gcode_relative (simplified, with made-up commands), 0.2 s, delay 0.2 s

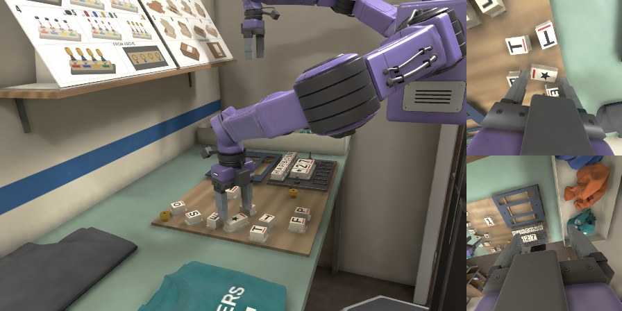R 596 -215 399, 0 0 -100, 0 -100 0, 94. L 443 319 62, 0 0 -100, 45 89 0, 64. Base. Camera 118 952 452, 43 -84 -33, -90 -44 -5

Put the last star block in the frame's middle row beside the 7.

T2 G91 G1 X-0.6 Y0.0 Z-9.3
